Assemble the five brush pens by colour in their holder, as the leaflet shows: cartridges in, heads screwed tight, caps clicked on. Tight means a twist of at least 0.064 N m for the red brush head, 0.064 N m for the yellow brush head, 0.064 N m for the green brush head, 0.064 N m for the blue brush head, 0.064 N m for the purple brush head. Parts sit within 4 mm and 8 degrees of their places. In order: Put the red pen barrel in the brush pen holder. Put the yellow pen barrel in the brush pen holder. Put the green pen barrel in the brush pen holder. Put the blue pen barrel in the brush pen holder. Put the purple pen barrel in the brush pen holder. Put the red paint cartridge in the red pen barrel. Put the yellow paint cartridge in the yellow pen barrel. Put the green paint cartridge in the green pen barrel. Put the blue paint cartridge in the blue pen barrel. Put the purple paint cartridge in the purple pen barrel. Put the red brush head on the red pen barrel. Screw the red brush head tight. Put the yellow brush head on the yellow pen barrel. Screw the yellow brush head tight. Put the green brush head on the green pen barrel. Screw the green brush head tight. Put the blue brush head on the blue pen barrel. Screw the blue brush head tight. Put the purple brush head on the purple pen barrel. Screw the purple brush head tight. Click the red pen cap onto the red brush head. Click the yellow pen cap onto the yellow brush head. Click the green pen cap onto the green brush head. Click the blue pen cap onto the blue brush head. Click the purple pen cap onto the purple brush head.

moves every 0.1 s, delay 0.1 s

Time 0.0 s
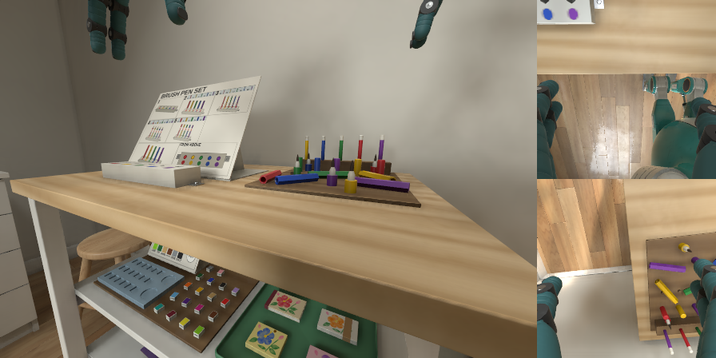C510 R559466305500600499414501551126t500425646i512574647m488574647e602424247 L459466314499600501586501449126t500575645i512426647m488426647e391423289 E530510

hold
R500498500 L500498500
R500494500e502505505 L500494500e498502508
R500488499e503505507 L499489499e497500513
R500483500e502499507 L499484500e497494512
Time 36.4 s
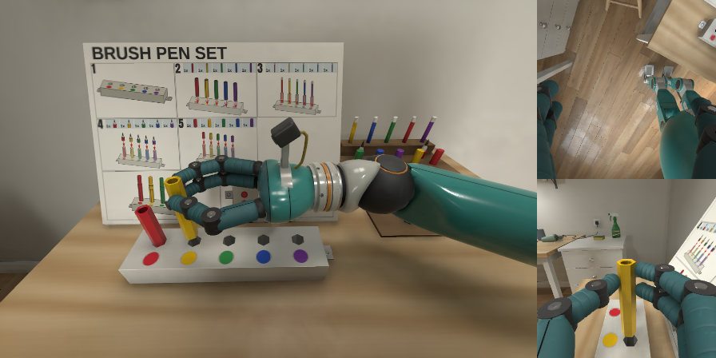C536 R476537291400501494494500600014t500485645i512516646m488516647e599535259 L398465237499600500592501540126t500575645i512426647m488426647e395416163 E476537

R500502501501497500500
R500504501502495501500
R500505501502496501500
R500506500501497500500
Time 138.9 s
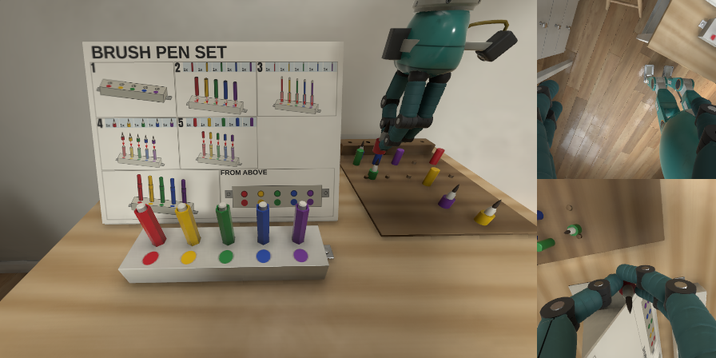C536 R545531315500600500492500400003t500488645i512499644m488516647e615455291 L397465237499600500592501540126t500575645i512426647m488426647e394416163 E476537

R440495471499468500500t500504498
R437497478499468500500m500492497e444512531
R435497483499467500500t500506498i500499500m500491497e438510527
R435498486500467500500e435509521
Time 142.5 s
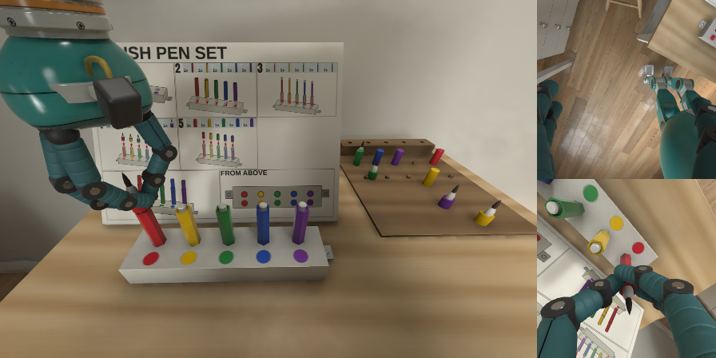C536 R463536290496600500432497427000t500489645i512496643m488515646e538473307 L398465237499600500592501540126t500575645i512426647m488426647e395416163 E476537

R496501498500555500500e492501497
R495501498500556499500
R495501499500556499500
R495501501500555500500
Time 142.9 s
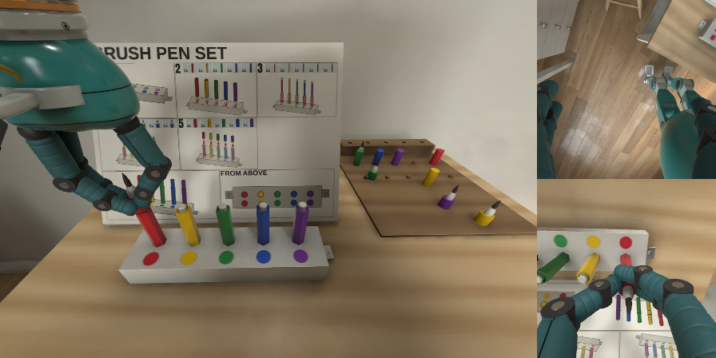C536 R461537289498600503400498500000t500489645i512496643m488515646e535474306 L398465237499600500592501540126t500575645i512426647m488426647e395416163 E476537

R495501502501555500500
R496501502501556500500
R496501503500556500500e493504496
R497501504500555500500e495503497
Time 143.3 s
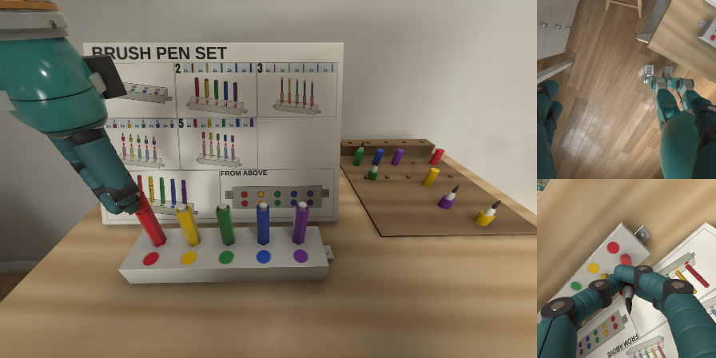C536 R459537289502600505432498573000t500489645i512496643m488515646e531477304 L398465237499600500592501540126t500575645i512426647m488426647e395416163 E476537

R498501505500555500500
R499501505500556500500
R500501505500555500500
R501501505501555500500
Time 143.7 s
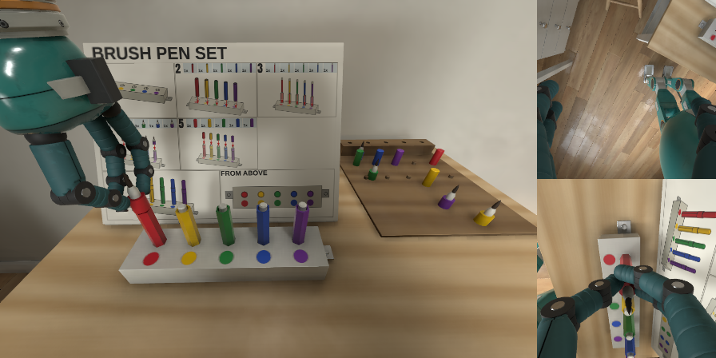C536 R459537291505600502507498600000t500489645i512496643m488515646e530479303 L398465237499600500592501540126t500575645i512426647m488426647e395416163 E476537

R502501505501554499500e501505499
R502501504500550499500e502504500
R502501503500542500500
R502501502500525500500
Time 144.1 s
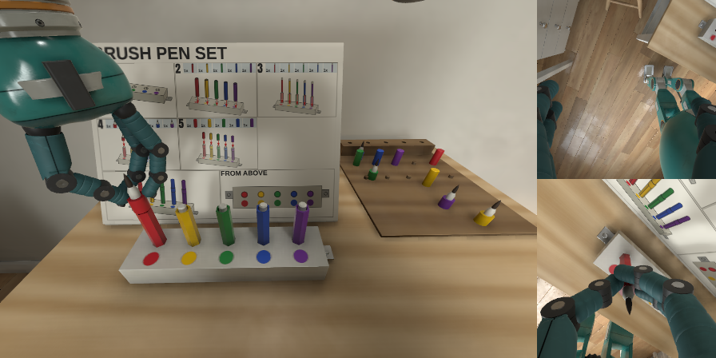C536 R459537293506600499574496567000t500489645i512496643m488515646e530482303 L398465237499600500592501540126t500575645i512426647m488426647e395416163 E476537

hold
R500501500500501500500
R500501500
Rt500509496m500487495
Rt500503499i500499500m500495499
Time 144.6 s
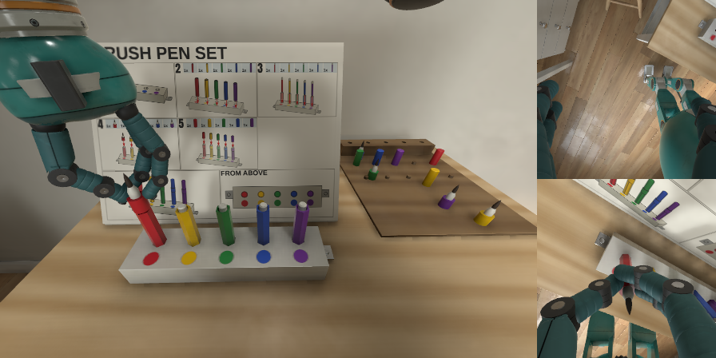C536 R460537293506600498583497555001t500488645i512496643m488515646e530483303 L398465237499600500592501540126t500575645i512426647m488426647e395416163 E476537

R500500500t500499500i500501500m500501500
R500499500t500498500i500502500m500502500
R500499500t500497500i500504500m500503500
R500498500t500496500i500505500m500504500
Rt500494500i500517502m500505500
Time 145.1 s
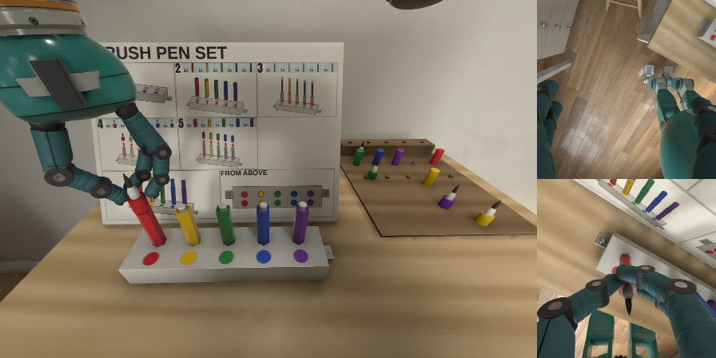C536 R460536293506600498583496556005t500486645i512498643m488518647e530483303 L398465237499600500592501540126t500575645i512426647m488426647e395416163 E476537

R500498500t500496500i500517503m500502500
Rm500499500
R500499500i500507501m500497500
R500499499500497500500
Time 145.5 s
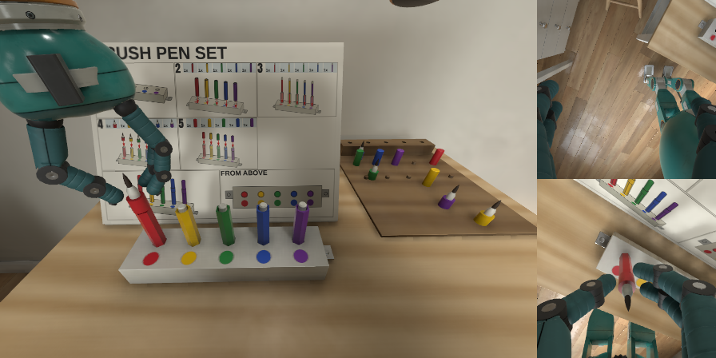C536 R460536293506600498583496556020t500481645i512515646m488521647e530483303 L398465237499600500592501540126t500575645i512426647m488426647e395416163 E476537

R502499495501483503500
R505499492501466505500
R505499494500454504500i500501501
R502497497499447501500
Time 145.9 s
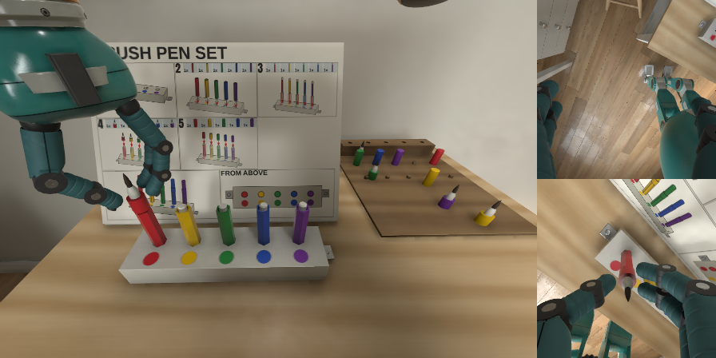C536 R461535291502600500566499575021t500481645i512518646m488519647e533482304 L398465237499600500592501540126t500575645i512426647m488426647e395416163 E476537

R501498500499444500500i500501500e501489503
R500499500500443500500
R501500500500444500500
R501500500499443500500
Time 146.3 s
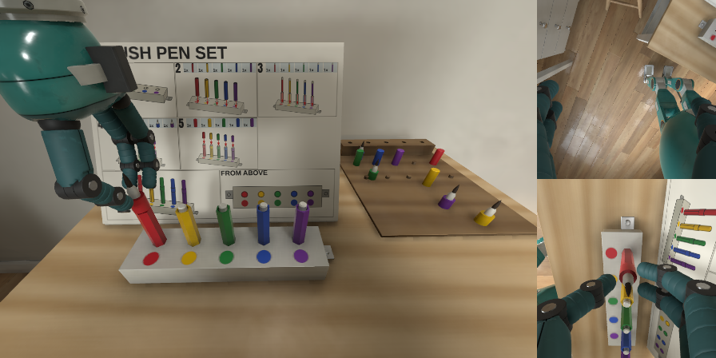C536 R461534290501600500481500598021t500481645i512519646m488519647e534479305 L398465237499600500592501540126t500575645i512426647m488426647e395416163 E476537

R501500501499443500500
R501500501500444500500
R501500501500444500500e501492502
R500500501499444500500
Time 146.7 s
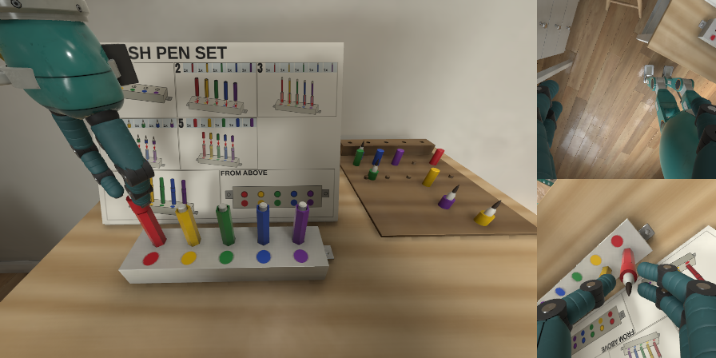C536 R462535291501600500414501551021t500481645i512519646m488519647e534477305 L398465237499600500592501540126t500575645i512426647m488426647e395416163 E476537

R500500501499443500500
R500500501500443500500
R500500501500444501500
R499500501500443500500
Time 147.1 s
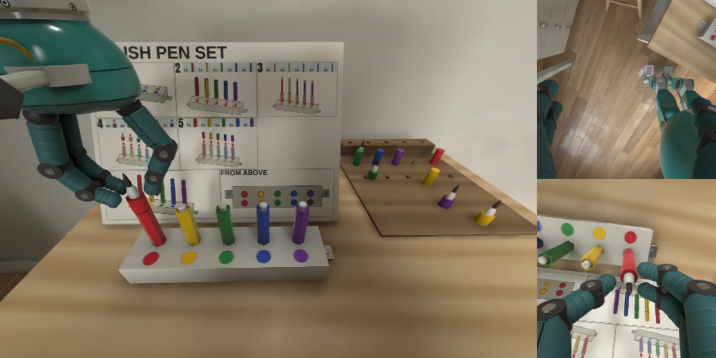C536 R462534291501600500404501470021t500481645i512519646m488519647e534475306 L398465237499600500592501540126t500575645i512426647m488426647e395416163 E476537

R499500501500444500500e499493500
R499500501500444500500
R499500501500444500500
R499501500499444500500
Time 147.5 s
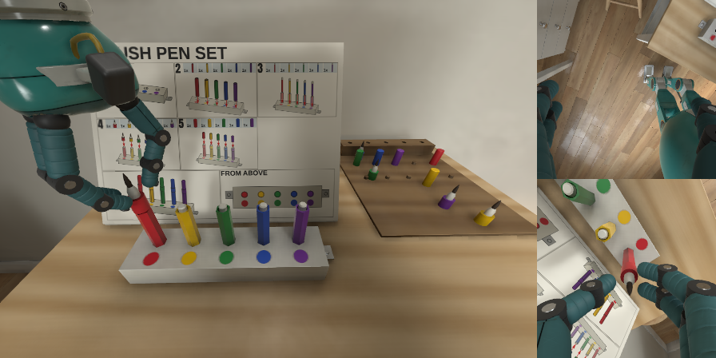C536 R461535292501600500458501409021t500481645i512519646m488519647e534473306 L398465237499600500592501540126t500575645i512426647m488426647e395416163 E476537

R499500500499444500500
R499500500500443500500
R499500499500443500500e498494500
R499500499500444500500
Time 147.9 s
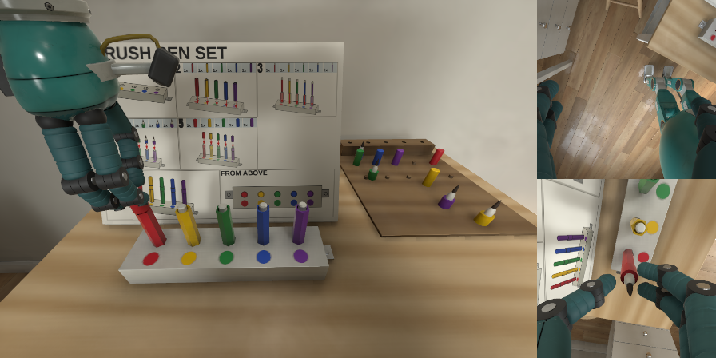C536 R461535292501600500529499404021t500481645i512519646m488519647e534472306 L398465237499600500592501540126t500575645i512426647m488426647e395416163 E476537

R499501500500443500500
R499503499500445500500
R499506499500449501500
R500507499499457501500
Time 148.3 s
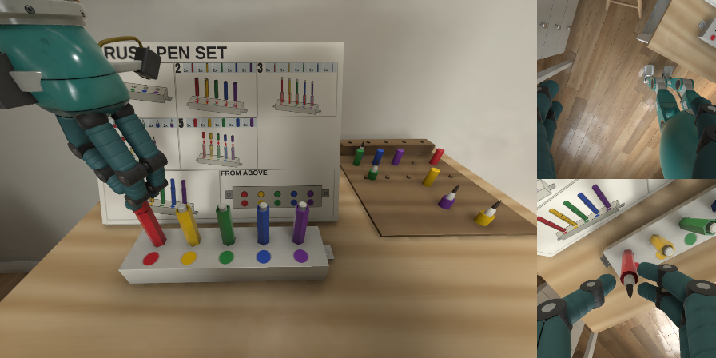C536 R461535291501600500594499466021t500481645i512519646m488519647e533471306 L398465237499600500592501540126t500575645i512426647m488426647e395416163 E476537

R501505500500475500500
R500501500
R500500499500498500500
hold
